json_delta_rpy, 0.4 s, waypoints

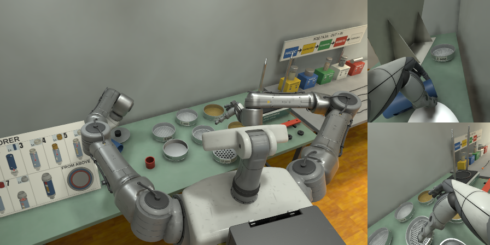R 618 -181 941, 55 53 -64, 70 -72 0, 104, tips 9 -10 133, 25 112 135, 7 113 135, -11 113 131. L 753 401 800, 27 24 -93, 66 -75 0, 32, tips 13 -15 134, 17 -78 135, 7 -47 77, -11 -44 69. Base. Camera -304 260 1711, 75 -20 -63, -26 -97 1

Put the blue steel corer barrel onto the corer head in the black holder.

{"right": {"position": {"x": -0.8, "y": -0.3, "z": 0.6}, "rotation": {"roll": 0.1, "pitch": 0.0, "yaw": 0.0}, "thumb": {"thumb_x": 0.0, "thumb_y": 0.1, "thumb_z": 0.0}, "index": {"index_x": 0.0, "index_y": -0.1, "index_z": 0.0}, "middle": {"middle_x": 0.0, "middle_y": -0.1, "middle_z": 0.0}, "ring": {"ring_x": 0.0, "ring_y": -0.1, "ring_z": 0.0}}, "left": {"position": {"x": -11.8, "y": -10.5, "z": 34.6}, "rotation": {"roll": 3.4, "pitch": -4.0, "yaw": -0.1}, "grip": 0.16, "thumb": {"thumb_x": 1.1, "thumb_y": -12.4, "thumb_z": -1.0}, "index": {"index_x": 1.0, "index_y": 12.0, "index_z": -2.0}, "middle": {"middle_x": 0.0, "middle_y": -0.1, "middle_z": -4.5}, "ring": {"ring_x": 0.0, "ring_y": 0.0, "ring_z": -4.7}}, "base": {"forward": -0.3, "left": 0.2, "turn_left": 0.0}}
